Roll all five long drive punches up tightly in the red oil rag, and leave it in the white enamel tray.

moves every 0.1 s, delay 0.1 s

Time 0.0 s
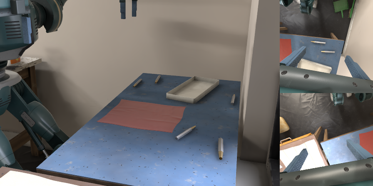C518 R412540477500600500540500592110e339504467 L486540656499600500541500591110e425492698

hold
B504501500
B513503499
B526507497
B539511495
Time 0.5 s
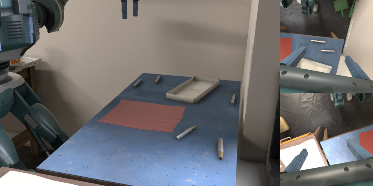C518 R414540476501600500540500592110e341504466 L489539655500600500541500591110e427492697

B549513494
B557515494
B562516493
B563517493
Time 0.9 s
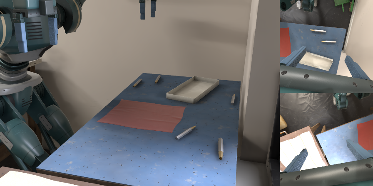C518 R434540472501600500542500591110e359504463 L512539649499600500542500591110e449492693

B560516493
B554514494
B547512495
B536510496
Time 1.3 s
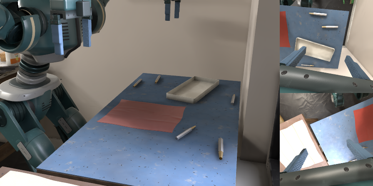C518 R458540466500600500543500590110e382504459 L539540642499600500544500590110e477492687

B525507497
B511503499
hold
hold
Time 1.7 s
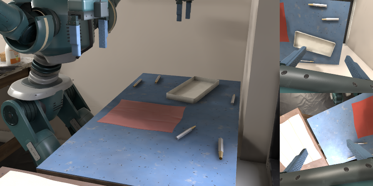C518 R466541464500600500544500590110e393504457 L549540640499600501545500589110e489492684

hold
hold
hold
hold
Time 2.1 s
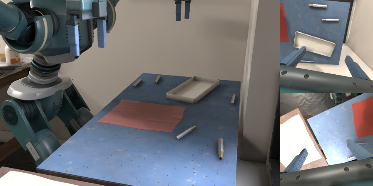C518 R465540464500600500544500590110e392504457 L548540640499600500545500589110e489492684

L493516504500510500460
L486534509500520500460
L481548513500528500460
L478554515500531500460e493556531
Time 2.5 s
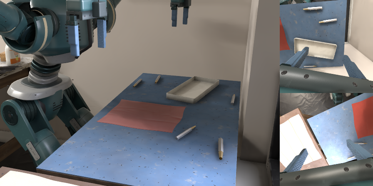C518 R465540464500600500544500590110e392504457 L544549642499600501560500580092e488497689

L479552512500531500460e489544524
L482546509500528500460e483510512
L482544510500526500467e480488505
L479550513500529500500e480485503
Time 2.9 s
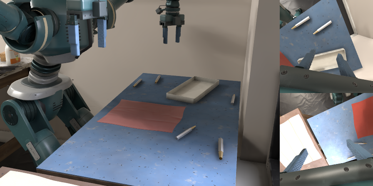C518 R465540464500600500544500590110e392504457 L536570646500600500589500546056e483513698

L477556514500533500500
L476559514501535500500
L477555513500533499500
L481544511500526500500
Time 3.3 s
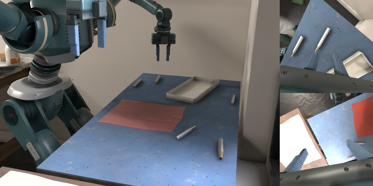C518 R465540464500600500544500590110e392504457 L527593651500600500600500500036e477509699

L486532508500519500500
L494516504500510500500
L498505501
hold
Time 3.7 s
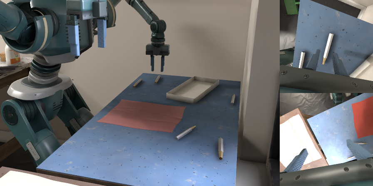C518 R465540464500600500544500590110e392504457 L522605654500600500597500477036e477509699

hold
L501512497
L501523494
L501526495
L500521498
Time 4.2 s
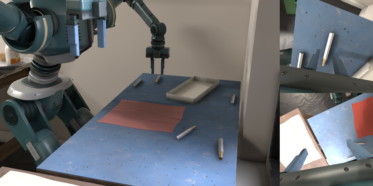C518 R465540464500600500544500590110e392504457 L522610653500600500597500477036e480513699

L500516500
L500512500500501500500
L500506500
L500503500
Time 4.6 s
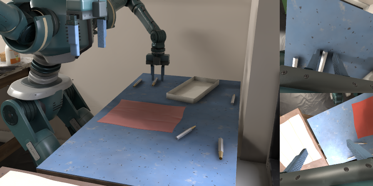C518 R465540464500600500544500590110e392504457 L522617652500600500597500477036e483517700

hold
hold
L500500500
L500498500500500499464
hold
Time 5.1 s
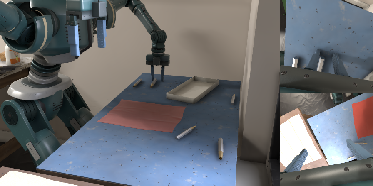C518 R465540464500600500544500590110e392504457 L522617652499600500597501476036e484518700

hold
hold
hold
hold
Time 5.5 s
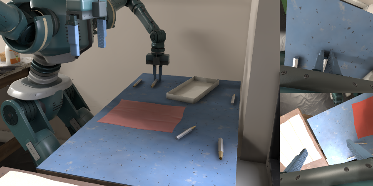C518 R465540464500600500544500590110e392504457 L522616652500600500597500476010e483517700

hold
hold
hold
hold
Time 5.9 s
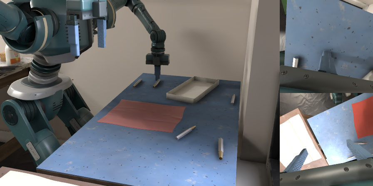C518 R465540464500600500544500590110e392504457 L522616652500600500597500476000e483517700

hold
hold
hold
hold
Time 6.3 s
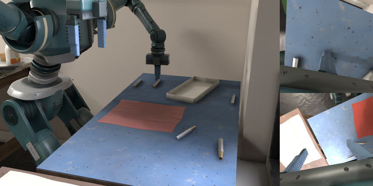C518 R465540464500600500544500590110e392504457 L522616652500600500597500476000e483517700

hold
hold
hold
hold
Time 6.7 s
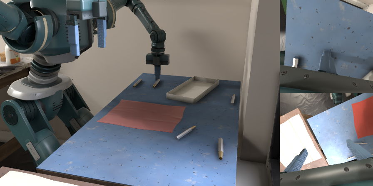C518 R465540464500600500544500590110e392504457 L522616652500600500597500476000e483517700

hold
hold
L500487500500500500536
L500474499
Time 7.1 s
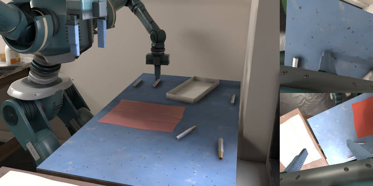C518 R465540464500600500544500590110e392504457 L522616652500600500597500476000e483517700

L499470495
L497475490500501501500
L496486478500503501500
L494497468500504500500
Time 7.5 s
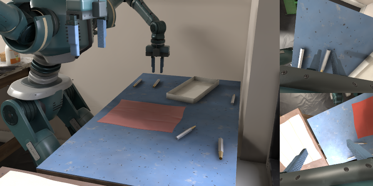C518 R465540464500600500544500590110e392504457 L522604649500600500597500475034e480512699

L493505467500504500500
L494507473500503500500
L497505484
L499502494
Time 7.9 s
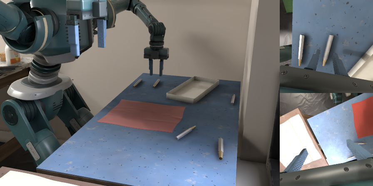C518 R465540464500600500544500590110e392504457 L519606637500600500596500470036e486523699

hold
hold
hold
L501511497
L502521494500499501500
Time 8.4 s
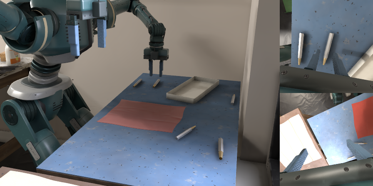C518 R465540464500600500544500590110e392504457 L519606636501600500596500470036e487525699

L501525495
L501520498
L500512500
L500504500
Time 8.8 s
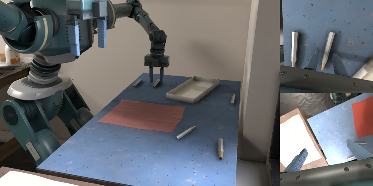C518 R465540464500600500544500590110e392504457 L520615634500600500596501471036e490533698

hold
L500500500500500499464
hold
hold
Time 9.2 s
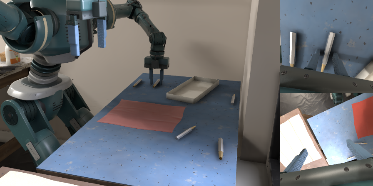C518 R465540464500600500544500590110e392504457 L520616634500600500596500471034e491533698

hold
hold
hold
hold
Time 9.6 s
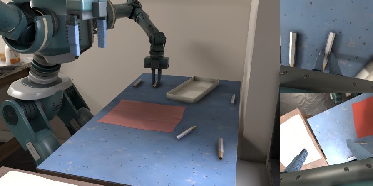C518 R465540464500600500544500590110e392504457 L520616634501600500596500471014e491533698

hold
L500485500
L499470498
L498464492
L495470483
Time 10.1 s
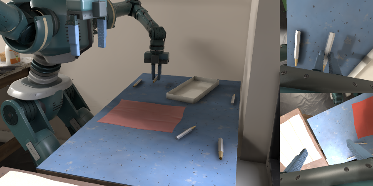C518 R465540464500600500544500590110e392504457 L520608634501600500596499471014e489530699

L489481465499501501500
L484492449
L481499440500501501500e540585453
L481500437e542568439
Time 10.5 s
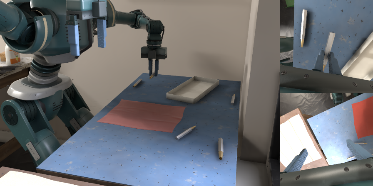C518 R465540464500600500544500590110e392504457 L515601617500600500596500470014e496546694

L480500436500501500500e542540433
L480500435499501501500e541518431
L480500436499501501500e538501431
L480500437e533490431
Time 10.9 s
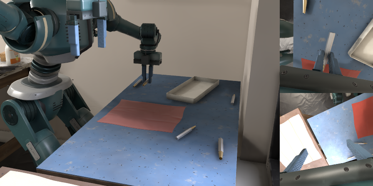C518 R465540464500600500544500590110e392504457 L507601590500600500595500469014e514566666

L480500436499501501500e528479430
L480500436499501501500e518485430
L480500436499501501500e506496429
L481502440499501501500
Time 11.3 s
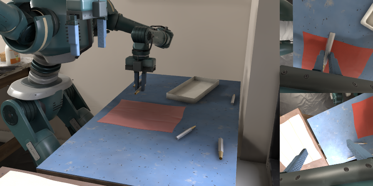C518 R465540464500600500544500590110e392504457 L499601564500600501595500468014e526560637

L486507454
L490514469
L495521483
L497525492
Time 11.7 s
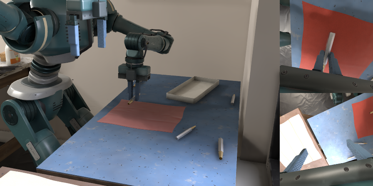C518 R465540464500600500544500590110e392504457 L494605546500600500594500467014e524562616

L499526497500501500500
L500524499
L500516500500500500500
hold
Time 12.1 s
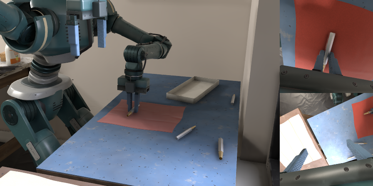C518 R465540464500600500544500590110e392504457 L493616545500600500594500466015e522567615

hold
hold
R513512507500509500460 L500501500
R527525514500520500460 L500500500500500500510
R539536520500527500460e536495500 L500500500500500501507
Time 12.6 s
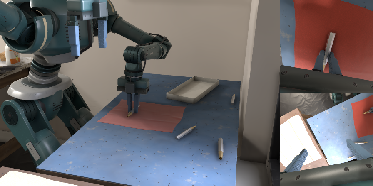C518 R467542465501600500548500588110e394503457 L493616545501600500594500466014e522567615

R544539523500531500460e543496502 L500497501500500501540
R547542524500533500460e550502502 L500483500500500500540
R547542524500534499460e551505505 L503469501500500500540
R546543525500534499461e552504510 L516466506500500500540
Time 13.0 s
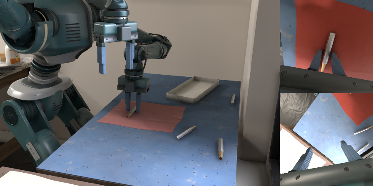C518 R485558474499600499580501559074e412502458 L493613545500600500594500466032e522566615

R547543525500534499500 L532473513500500500540
R548543525500534499500 L549485520500500500537
R547542524500533499500 L560498524
R547542524500533499500 L565504526500499499500
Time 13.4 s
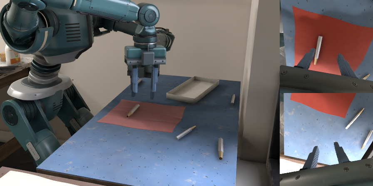C518 R504576485499600500599501514038e434504464 L505602550500600500594500466068e526560622

R548543524500534499500 L567504527
R548543524499534499500e549524534 L566503527
R545541523499532499500e546528537 L565503526
R539534520500527499500e535530532 L566504527
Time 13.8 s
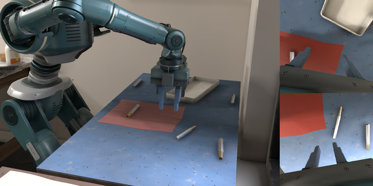C518 R524594496499600500594501466035e456513476 L533603561500600500594500467087e527556636

R529526514500520499500e522530522 L565504527500500499500
R517514507500512499500e512520512 L566503527
L566503527
L566504527
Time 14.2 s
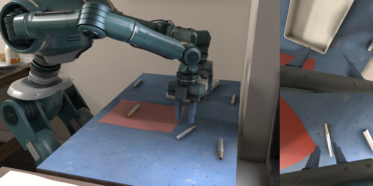C518 R536606502499600500580501440035e467525487 L560605573499600500594501467087e528553641

R500500500 L563504526500500498500
L554504521
L541503515
L523501507
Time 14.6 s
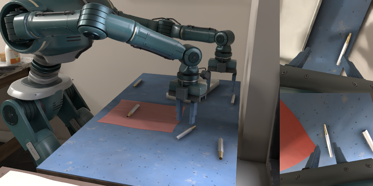C518 R536606502500600500579500439035e467525486 L586606584499600500595501467087e529550634

L508500502
hold
hold
hold
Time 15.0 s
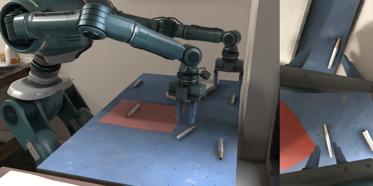C518 R536606502500600500579500439035e467525486 L591606586500600500594500467087e529549629

hold
L499501499
hold
hold
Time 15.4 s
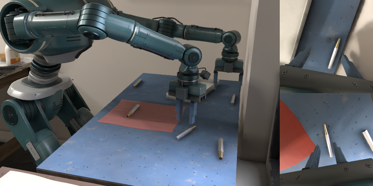C518 R536606502500600500579500439035e467525486 L591606586500600500594500467087e529549629

hold
R502512497500502500500
R504524494500503500500
R503528495500503500500
R501523498
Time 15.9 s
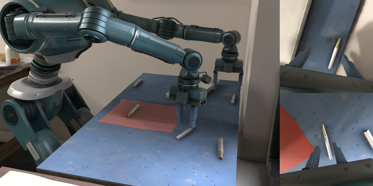C518 R537611501500600500578500437035e468529487 L591606586500600500594500467087e529549629

R500514500
hold
hold
R500504500499500500464
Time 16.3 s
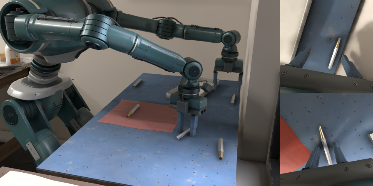C518 R537616501500600500577500436036e469533488 L591606586500600500594500467087e529549629

hold
R501505500
hold
hold
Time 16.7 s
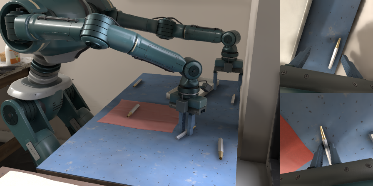C518 R537616501500600500577500436014e469532488 L591606586500600500594500467087e529549629

hold
hold
hold
R501488498 L499508492
R500473501500499500500 L499517487500501500500
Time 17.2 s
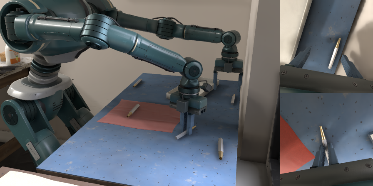C518 R537616501500600500577500436011e469533488 L591606586500600500594500467087e529549629

R495468513500496500500 L498523490
R488476528500492500500 L499523497500501500460
R482486545500487500500 L500516500500500500460
R477495557501484500500 L500507500500500500460
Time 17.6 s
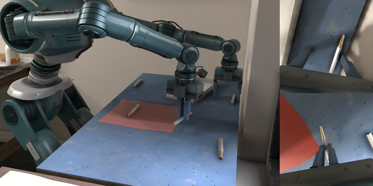C518 R534605508500600500582499443011e467524487 L591615582500600500594500466080e528553624

R475501561501483501500e505485514 L501503500500500499460
R477504555500484501500e507490516 L502503500500500499460
R485511537500489500500e506498512 L502503500499500499460
R492519520501494500500 L502503500499500499460
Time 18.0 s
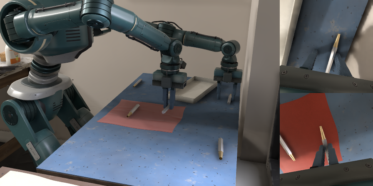C518 R524605532500600499593500464011e468518491 L590615582499600500594501466044e528553624

R497526507 L503503500500500499460
R500526502
R501517500
R501506499
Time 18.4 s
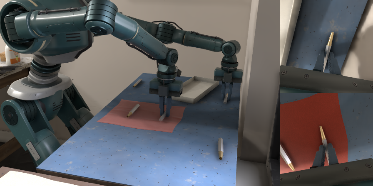C518 R522615535500600500594500466011e471523494 L591615582500600501594500466013e528553623

hold
hold
R500500499500500500510 L500487500
R500498499500500500532 L499472499e504486511
R500486500 L494464496499500500500
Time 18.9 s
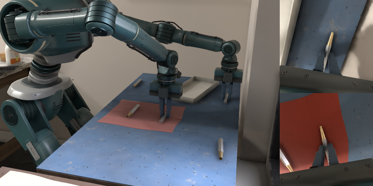C518 R523616535500600500594500466016e471524494 L591614582500600501594500466012e528553624

R500472499 L484469492
R499465491 L467480484
R496465480500501500500 L451490476
R491478461500503500500 L442497471500500501500
